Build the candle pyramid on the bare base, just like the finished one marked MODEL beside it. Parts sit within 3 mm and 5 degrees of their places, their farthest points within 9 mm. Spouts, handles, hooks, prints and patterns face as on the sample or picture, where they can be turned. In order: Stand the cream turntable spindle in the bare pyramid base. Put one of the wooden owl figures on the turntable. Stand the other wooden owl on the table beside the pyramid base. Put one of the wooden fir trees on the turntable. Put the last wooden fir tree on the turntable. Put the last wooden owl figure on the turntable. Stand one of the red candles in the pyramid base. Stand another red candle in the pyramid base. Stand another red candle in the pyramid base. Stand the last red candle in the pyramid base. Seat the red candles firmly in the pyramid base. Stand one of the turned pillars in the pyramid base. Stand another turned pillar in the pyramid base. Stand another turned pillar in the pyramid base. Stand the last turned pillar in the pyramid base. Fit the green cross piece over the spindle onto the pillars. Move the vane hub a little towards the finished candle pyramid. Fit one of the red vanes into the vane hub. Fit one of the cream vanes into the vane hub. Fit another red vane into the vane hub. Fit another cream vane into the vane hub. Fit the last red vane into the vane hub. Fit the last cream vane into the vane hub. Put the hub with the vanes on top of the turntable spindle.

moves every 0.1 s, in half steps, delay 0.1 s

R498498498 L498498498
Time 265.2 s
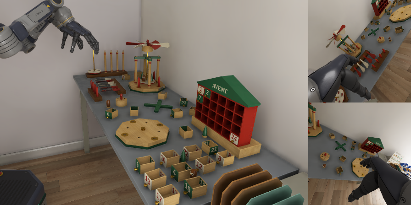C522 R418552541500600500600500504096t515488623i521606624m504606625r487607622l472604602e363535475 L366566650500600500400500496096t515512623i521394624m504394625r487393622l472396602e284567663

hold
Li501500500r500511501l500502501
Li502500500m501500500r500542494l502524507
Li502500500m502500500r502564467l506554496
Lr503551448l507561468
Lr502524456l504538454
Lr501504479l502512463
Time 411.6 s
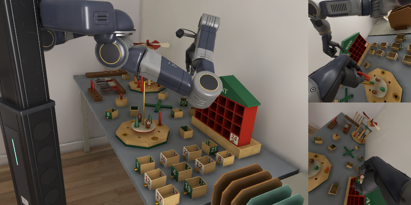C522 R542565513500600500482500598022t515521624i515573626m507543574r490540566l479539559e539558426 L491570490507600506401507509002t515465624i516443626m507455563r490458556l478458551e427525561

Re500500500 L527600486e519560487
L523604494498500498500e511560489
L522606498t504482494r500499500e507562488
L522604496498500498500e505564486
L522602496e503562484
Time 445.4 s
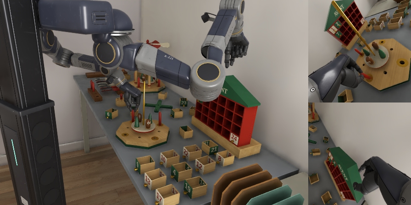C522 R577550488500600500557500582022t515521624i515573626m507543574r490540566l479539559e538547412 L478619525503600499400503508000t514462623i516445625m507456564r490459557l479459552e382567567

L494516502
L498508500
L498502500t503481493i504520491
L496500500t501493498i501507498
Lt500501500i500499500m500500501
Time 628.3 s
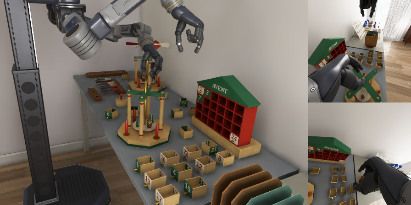C522 R530532457500600500600500493022t515521624i515573626m507543574r490540566l479539559e443527446 L495569510472581449412500548024t515473624i523434625m506434625r490460566l478461560e439538611

L498524506488490505500
L498514504
L496504502498498500500
hold
hold
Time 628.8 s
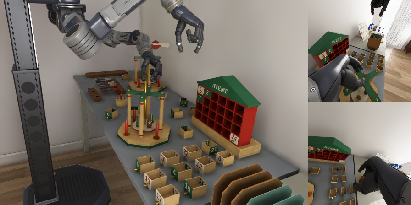C522 R530532457500600500600500493022t515521624i515573626m507543574r490540566l479539559e443527446 L495574511474575439408501540024t515473624i523434625m506434625r490460566l478461560e436545614

L492512493500502502500t500497500i500502500m500502500
L489522483t501496500i500501500r500500499l501500499
L487524481t500498500i500502500m500502500r500501500l501500500e499502484
L489518485t500497500r500500499l500500499
L492508493t500501500r500500501l500500501
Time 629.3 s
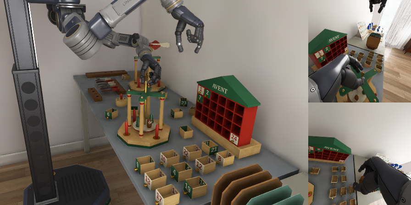C522 R530532457500600500600500493022t515521624i515573626m507543574r490540566l479539559e443527446 L494578508472574439409500541020t515470624i523435625m506435625r490460566l479461559e436546612

L494502500502500500500t500497500i500501500m500502500r500499500l500500499
Lt500501500m500500501l500500501
Lt500497500i500503500m500503500
Lt500496500i500504500m500505500
Lt500496500i500504500m500506499
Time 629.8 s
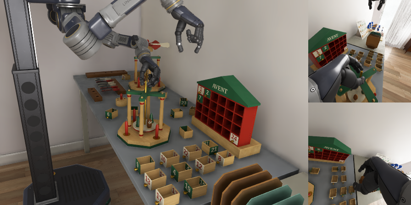C522 R530532457500600500600500493022t515521624i515573626m507543574r490540566l479539559e443527446 L493579507472575439409499541017t515469624i523437625m506437626r490459566l479461560e436545611

Lt500496500i500504500m500505500r500501500
Lt500497500i500504500m500505500l500500499
Lt500497500i500504500m500504500
Lt500496500i500505500m500505500
Li500505500m500505500
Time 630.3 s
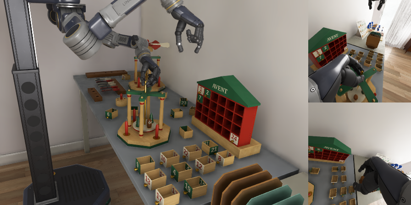C522 R530532457500600500600500493022t515521624i515573626m507543574r490540566l479539559e443527446 L493579507472575440409499541004t515463624i523443625m506445625r490460566l478461560e436545611

Lt500499499i500501499m500501499
Lt500494498i499502499m500502498r500499499l501500499
Lt501491496i499502498m500503497r500500497l501500497
Lt501491497i499503499
Li499504499m499505498r500500497
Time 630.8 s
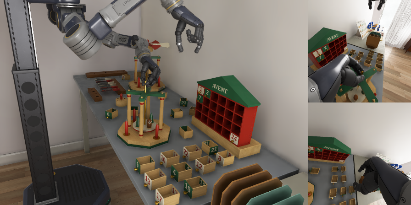C522 R530532457500600500600500493022t515521624i515573626m507543574r490540566l479539559e443527446 L493579507472575440409499541002t515462624i523445625m507446625r490460565l479461558e436545611

Lr500500497l501500498
Lr500500497l501499498
Lr500500497l500499498
Lr500500497l500500498
Ll500500498
hold
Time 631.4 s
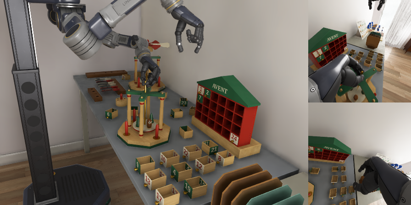C522 R530532457500600500600500493022t515521624i515573626m507543574r490540566l479539559e443527446 L493579507472575440409499541001t515462624i523445625m506446625r491460560l479460554e436545611

Lr499499498l500499498
hold
hold
L498498504500504500500r500498499l500499499
L500498506498508500500
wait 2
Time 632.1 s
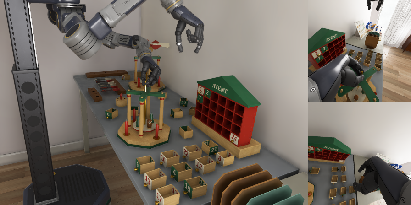C522 R530532457500600500600500493022t515521624i515573626m507543574r490540566l479539559e443527446 L494579507470574440410500544001t515462624i523445625m506446625r490458556l478458551e435546611

hold
L498498502500504500500
L498498502500506500500
L498498500500504500500
L496498500
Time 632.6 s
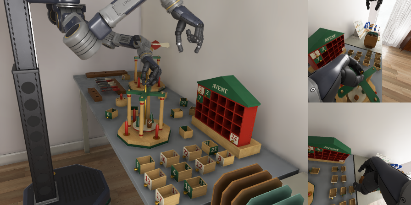C522 R530532457500600500600500493022t515521624i515573626m507543574r490540566l479539559e443527446 L494579507469574441411500547001t515462624i523445625m506446625r490458556l478458551e435546610

hold
hold
hold
L496498502500496500500
hold
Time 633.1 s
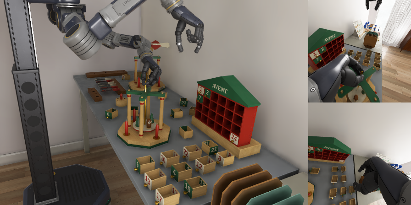C522 R530532457500600500600500493022t515521624i515573626m507543574r490540566l479539559e443527446 L494579507469574441411500546001t515462624i523445625m506446625r490458556l478458551e435546610

Lt501495499i500503499m500504498r500499500
Lt500498500i500501500m500501500
Lt500501500i500499500m500499500r500501500
Lt500502500i499498500m500498500r500501500
Lt500503500i500497500m500496500
Lt500504500i500496500m500495500
Lt500502500i500496500m500495500r500500501l500500501
Lt500501500m500496500r500500503l500501504
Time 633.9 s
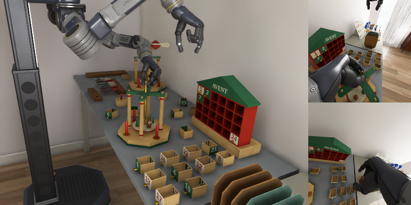C522 R530532457500600500600500493022t515521624i515573626m507543574r490540566l479539559e443527446 L494579507469574440411499545010t514466624i523441626m506442625r490458556l478458551e435546611

Lt501501500i500498500r500501504l501503504
Lr500501507l500501504
L498496504t500504500i501496500m500497500
L501488510t500506500i501495500m500495500r500501504l500500502
L507478519i500496500r500500502
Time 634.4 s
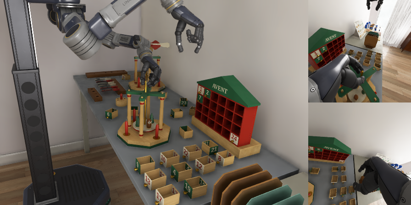C522 R530532457500600500600500493022t515521624i515573626m507543574r490540566l479539559e443527446 L494579508469574440411499545017t515469624i524437626m506437625r490459564l478460556e435546611

L506474521r500500502l500500502
L505478516l500500502
L499488508
L498496504l501501502
hold
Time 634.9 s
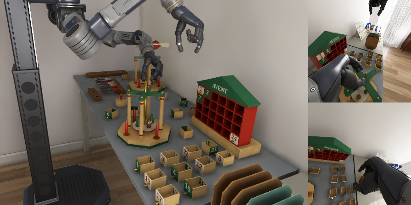C522 R530532457500600500600500493022t515521624i515573626m507543574r490540566l479539559e443527446 L496574511469574440411499545024t515473624i523434626m506434626r490460566l478460558e436544613

hold
L491508491500500498500t500498500i500502500m500501500
L487518481t501494499i500504499m500503499r500500498l500499498
L486522479t500499500i500502500m500501500r499500500l500499500
L487520485t500496499i500503499m500503499r500500499l500500499
L492510493t500501500i501500500m500501500r500500501l500500501
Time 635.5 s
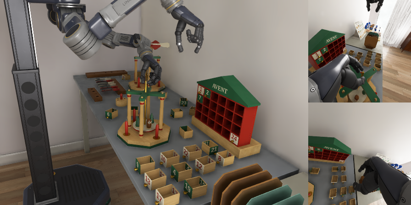C522 R530532457500600500600500493022t515521624i515573626m507543574r490540566l479539559e443527446 L494578508470574441411500545019t515470624i523437625m506435625r490460565l479460559e436546611

Lt500496499i500502499m500503499r500500499l500500499
Lt500494499i500503499m500503499r500500497l501500497
Lt500500501i500502501m500502501r500500501l500500501
L496498500t500500501i500502501m500503501
Lt500500501i500502501m500503501
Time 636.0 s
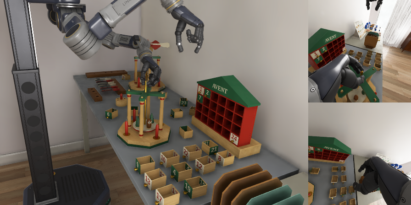C522 R530532457500600500600500493022t515521624i515573626m507543574r490540566l479539559e443527446 L494579507470574440411500545012t515466624i524440625m506439625r490460565l479461558e435546610

Lt500497501i500505500m500505500
Lt500497501i500505500m500505500
Lt500496500i500506500m500505500
Lt500494500i500506500m500505500
Lt500497500i500504500m500502500
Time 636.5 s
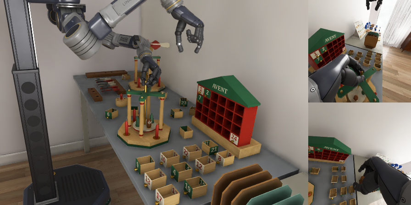C522 R530532457500600500600500493022t515521624i515573626m507543574r490540566l479539559e443527446 L494579507470574440411500545003t515464625i524446626m506445626r490460566l478461560e435546610

Lt500494498i499502498m500502498r500500499l501500499
Lt501490496i498504497m500503497r500500497l501500497
hold
Lr500500497l501500497
Lr500500497l501500498
Lr500500497l500500498
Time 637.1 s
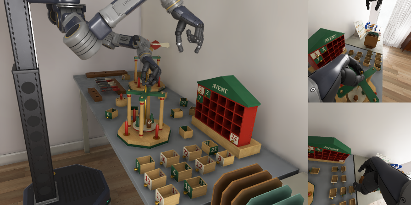C522 R530532457500600500600500493022t515521624i515573626m507543574r490540566l479539559e443527446 L494579507470575441411500545001t515462624i524446625m506446625r490460563l479461556e435546610

L496498502500498500500r500500497l500500498
hold
Lr500500497l500499498
hold
hold
Lr500499498l500499498
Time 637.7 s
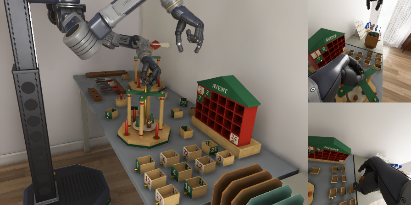C522 R530532457500600500600500493022t515521624i515573626m507543574r490540566l479539559e443527446 L494579507470575440410500545001t515462624i524446625m506446625r490460558l479460553e435546611

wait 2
L496498502500496500500r499499499l500499499
L496496502500494500500
hold
L498498502498498498500r500498500
hold
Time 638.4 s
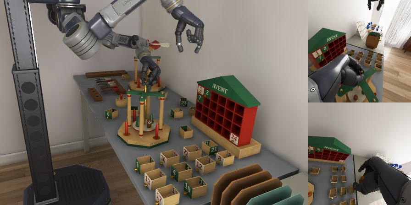C522 R530532457500600500600500493022t515521624i515573626m507543574r490540566l479539559e443527446 L493579507472575440409500542001t515462624i524446625m506446625r490458556l478458551e435546611

hold
Lt500494498i499503499m500503499
L496496502502498500500t500498500i500501500m500501500r500501500
L499486510t500501500i500499500m500499500
L505476518t500502500i500498500m500498500e507484513
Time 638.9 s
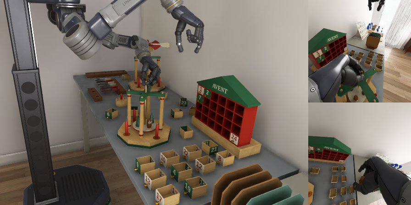C522 R530532457500600500600500493022t515521624i515573626m507543574r490540566l479539559e443527446 L494579507473575439409501541002t515462624i524446625m506446625r490457556l478458551e435546612

L506474523t500503500i500497500m500496500
L505478518t500504500i500497500m500495500
L501486510t500508500i500490500m500490500r500501504l500502504
Lt500507500l500501503
Lr500501507l501502506
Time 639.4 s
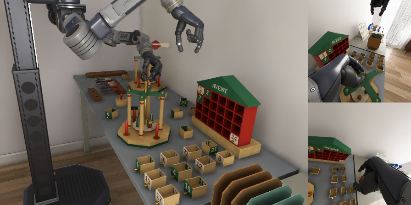C522 R530532457500600500600500493022t515521624i515573626m507543574r490540566l479539559e443527446 L496574511473575439409500541013t515467625i524440626m506439625r490458557l478458551e436544615

Lr500501505
L496500500t500499500i500502500m500502500r500501505l500500503
L490508493498494502500r500500502l500500502
L485518485498490502500r500500502l500500502
L485522481498492500500
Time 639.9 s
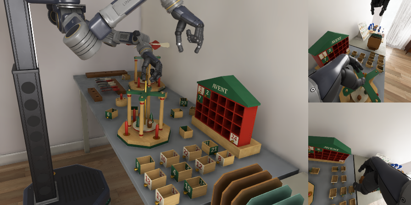C522 R530532457500600500600500493022t515521624i515573626m507543574r490540566l479539559e443527446 L495574511473575439408500540022t515472624i524435626m506435625r490460565l478460557e436544615

L487518483
L493512491500498500500
hold
hold
Lt500496500i500504500m500503500
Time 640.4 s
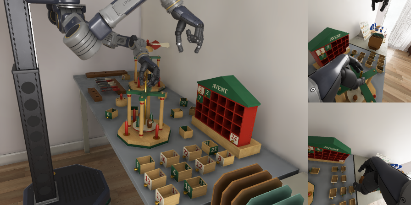C522 R530532457500600500600500493022t515521624i515573626m507543574r490540566l479539559e443527446 L493579507476574437406500535020t515471624i524436625m506436625r490460566l478460559e435546613

Lt500495500i500505500m500504500
Lt500495500i500506500m500504500
Lt500495500i500506500m500504500
Lt500495500i500506500m500504500
Lt500495500i500506500m500504500
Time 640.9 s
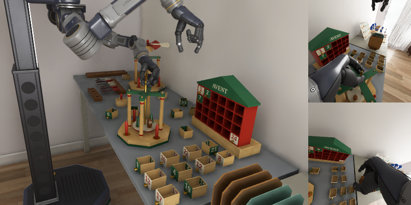C522 R530532457500600500600500493022t515521624i515573626m507543574r490540566l479539559e443527446 L493579507476574437406500535007t515465625i524443626m506441625r490460566l478460559e435546613

Lt500495500i500505500m500505501
Lt500500499i500502499m500505500
L496498500t500495498i499504498m500501499
Lt501489497i498505498m500501498r500500497l501500498
Lt501491497i499502499m500500498
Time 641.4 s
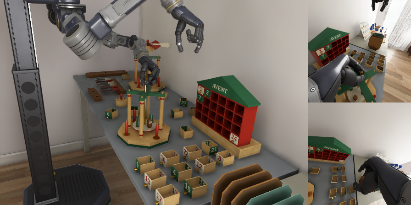C522 R530532457500600500600500493022t515521624i515573626m507543574r490540566l479539559e443527446 L493579507476574437406500535002t515463625i524448625m506445625r490460566l478460559e435546613

Li499503499r500500497l501500497
Lt501494498m500503499r500500497
Lr500500497l500500498
Lr500500497l500500498
Lt501493498l500500498
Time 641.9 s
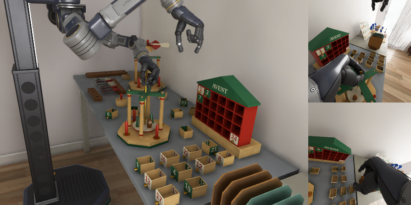C522 R530532457500600500600500493022t515521624i515573626m507543574r490540566l479539559e443527446 L493579507476574437406500535001t515462624i524447626m507444625r490460561l479460555e435546613

Lr500499498l500499498
hold
Lr499499498l500499499
Lr499499498l500499499
Lm499503498
Lt501492497r500499499
hold
Li499504499r500499499l500500499
L498498502500504500500t501492498m500504499
L498496502500508500500i499505498
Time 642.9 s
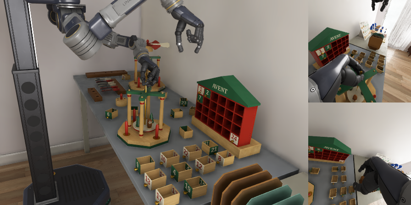C522 R530532457500600500600500493022t515521624i515573626m507543574r490540566l479539559e443527446 L493579507476574437407500536001t515461624i524447626m506444625r490458557l478458552e435546613

L498496500500510500500
L498498500500508500500
hold
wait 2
Lt501496498i499502499m500502499
Lt501500500i500501500m500501500
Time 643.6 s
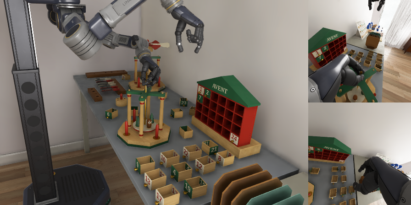C522 R530532457500600500600500493022t515521624i515573626m507543574r490540566l479539559e443527446 L493579507472574439409500541000t515461624i524448625m506444625r490457557l478458551e436546611

Lt500502500i500498500m500498500
Lt500502500i500497500m500497500
Lt500503500i500496500m500495500
L496498502t500507500i500490500m500492500r500501502l500501501
Lt500507500i500490500r500501504l500501504
Ll500501503
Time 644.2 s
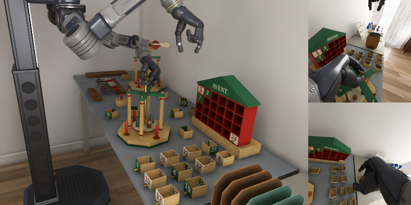C522 R530532457500600500600500493022t515521624i515573626m507543574r490540566l479539559e443527446 L493579507472574439409500541014t515468624i524440625m506437625r490458558l478459552e436546612

Lr500503504l501501505
Lr500502504l501501504
Ll501501504
Lr500500502
Lr500500502
Ll500500501
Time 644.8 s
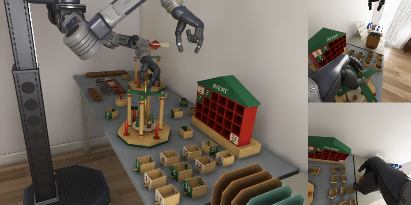C522 R530532457500600500600500493022t515521624i515573626m507543574r490540566l479539559e443527446 L493579507472574439409500541021t515471624i524435625m506435625r490461565l479461559e435546612

Lr500499501
Lr500499501
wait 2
L501488510t500502500i500499500m501499500
L507476519
L506474521
L503480516
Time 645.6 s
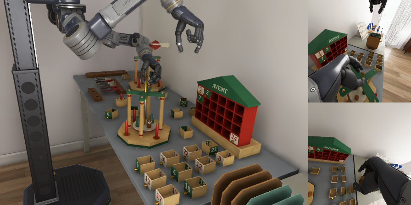C522 R530532457500600500600500493022t515521624i515573626m507543574r490540566l479539559e443527446 L495576509472574439409500541024t515473624i524434625m507434625r490460566l478461560e436545613

L501488510
hold
hold
hold
L504498524502500498500t500504500i500495500m500496500
L514498551506498496500e500490528
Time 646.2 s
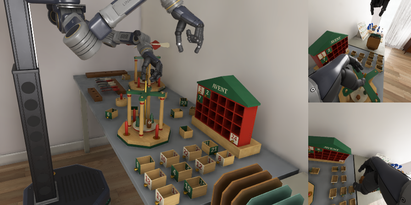C522 R530532457500600500600500493022t515521624i515573626m507543574r490540566l479539559e443527446 L495574511472574439409500541024t515473624i524434625m507434625r490460566l478461560e436544614

L520498574510496495500e499488540
L521496588515496493500e496488548
L515498595515496493500e492490556
L505498597515496493500e487490561
L490498598517496493500
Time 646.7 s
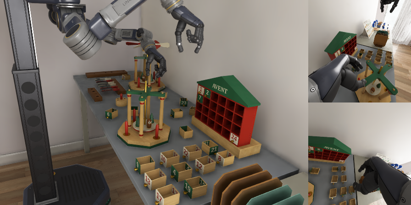C522 R530532457500600500600500493022t515521624i515573626m507543574r490540566l479539559e443527446 L501574531478581446408500538032t514477624i524429625m507430625r490460566l478461560e435542627

L477496596516496495500
L465496594514494495500
L457498591514496495500e462494573
L453498589514496495500e458492571
L453498589514496495500e455494565
